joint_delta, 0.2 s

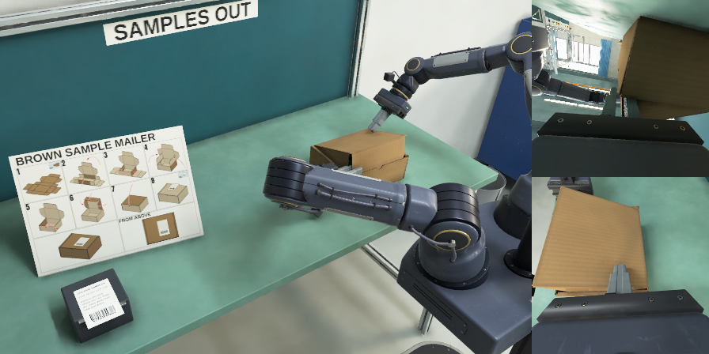R joints 20 56 30 71 1 58 -93, 589 -90 130, 0 71 -71, 100 0 0, 0. L joints 45 67 33 93 -144 -63 -134, 462 88 104, 0 -100 0, 100 0 -10, 13. Torso joints 569. Base. Camera -386 938 923, 68 -44 -59, -53 -85 2

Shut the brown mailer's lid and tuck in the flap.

R500500499500499499500501 L506496498500497492501499 B500500500
